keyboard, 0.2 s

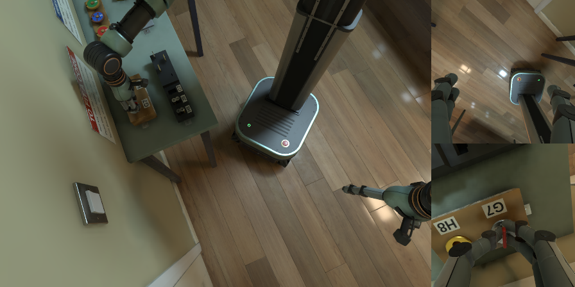R -319 795 372, 0 100 -8, 13 -8 -99, 0, tips 0 -6 144, 12 6 146, -12 6 146. L 353 643 26, 0 100 0, -87 0 49, 126, tips 0 75 145, 12 -74 147, -12 -74 147. Base. Camera 863, -5 96 27, 100 5 0

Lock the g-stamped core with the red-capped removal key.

R> f3
